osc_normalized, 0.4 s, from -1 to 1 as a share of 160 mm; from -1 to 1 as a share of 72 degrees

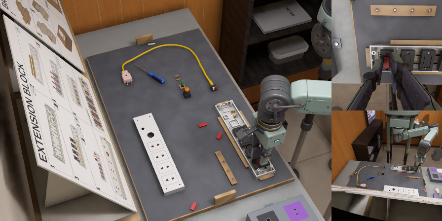R 540 227 71, 0 0 -100, 7 -100 0, 14. Base. Camera 972 861 1124, -17 -63 -76, -96 28 -2

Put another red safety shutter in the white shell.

[0.451, 0.135, 0.073, -0.001, 0.000, 0.207, 0.66, 0.000, 0.000, 0.000]
